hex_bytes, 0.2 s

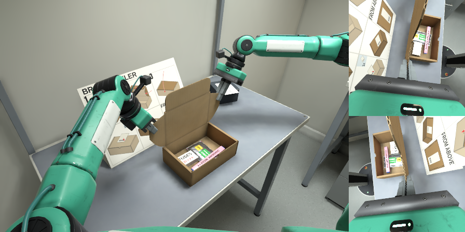R 169 470 768, -41 85 -33, -63 0 78, 2. L -71 470 573, 41 85 34, 64 0 -77, 3. Base. Camera 646, 0 59 81, 100 0 0

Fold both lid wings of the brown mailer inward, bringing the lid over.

7F67FC804800800800F8A80680A8007F97FE7FEFFF800800800
